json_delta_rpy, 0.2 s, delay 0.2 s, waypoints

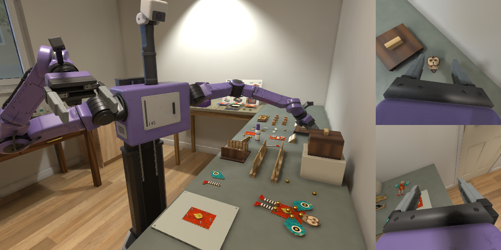R 430 -371 383, 87 11 -48, 13 -99 -1, 94. L 488 805 70, 38 58 -73, 84 -54 0, 66. Base. Camera 897 -481 472, -74 60 -29, 64 77 -4

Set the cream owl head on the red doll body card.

{"right": {"position": {"x": -0.9, "y": -1.2, "z": 0.5}}, "left": {"position": {"x": 1.5, "y": 20.8, "z": -16.5}, "rotation": {"roll": 0.5, "pitch": 0.0, "yaw": 1.2}}, "base": {"forward": 0.6, "left": 0.0, "turn_left": 0.0}}
